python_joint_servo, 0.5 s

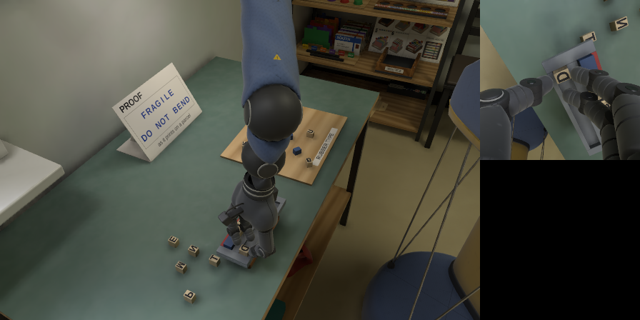R joints 104 8 -116 101 -68 2 -115, 722 79 94, 12 -6 -99, 43 -89 11, 16, tips 0 -20 176, 15 23 179, -15 14 176. Torso joints 666. Camera 783 595 797, -7 -75 -66, -99 14 -4
arm.servo_j([1.814, 0.144, -2.024, 1.769, -1.186, 0.038, -1.998])
arm.gripper.move(0.016)
arm.move_thumb(0.000, -0.020, 0.176)
arm.move_index(0.015, 0.023, 0.179)
arm.move_middle(-0.015, 0.014, 0.176)
torso.move(0.666)

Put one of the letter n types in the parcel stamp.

arm.servo_j([1.836, 0.157, -2.040, 1.649, -1.209, 0.155, -2.177])
arm.gripper.move(0.020)
arm.move_thumb(0.000, -0.021, 0.176)
arm.move_index(0.015, 0.021, 0.178)
arm.move_middle(-0.015, 0.020, 0.178)
